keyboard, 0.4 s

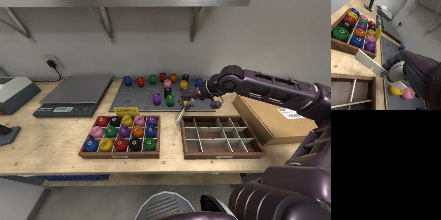R 82 341 327, -9 100 4, -88 -10 46, 0, tips 13 34 103, 20 44 106, 5 44 104, -9 35 47, -19 35 43. Base. Camera 461, 0 73 68, 100 0 0

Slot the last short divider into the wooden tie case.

> d66 f1 s44 q16 thumb -1 -1 1 index 0 -1 -1 ring 0 1 -1
